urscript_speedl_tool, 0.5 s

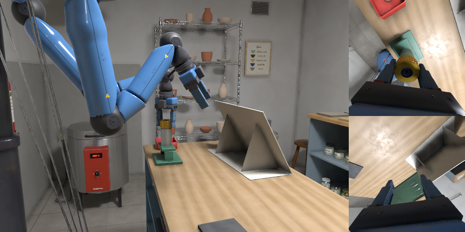R 106 99 913, 52 84 13, 20 -27 94, 70. L -38 239 1191, 0 100 0, 88 0 -47, 59. Base. Camera 414, 0 17 99, 100 1 0

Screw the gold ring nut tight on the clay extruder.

speedl(in_tool([0.000, 0.000, 0.000, 0.00, 0.00, 0.00]), a=5) # right
rq_move(64) # right
speedl(in_tool([0.001, 0.000, 0.000, 0.00, 0.00, 0.00]), a=5) # left
rq_move(32) # left
set_base([0.000, 0.000, 0.000])
